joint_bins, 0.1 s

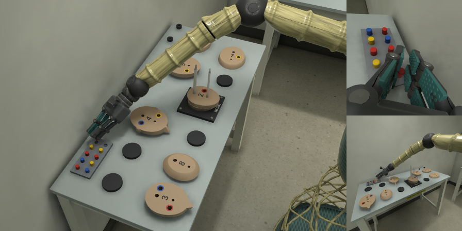R joints 103 3 37 61 48 -16 76, 1035 166 864, 48 70 -53, 83 -56 0, 13. Torso joints 599. Base. Camera 482 945 1932, 21 -65 -73, -95 -31 0

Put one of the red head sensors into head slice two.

132 138 131 138 117 122 128 0 127 128 128 128
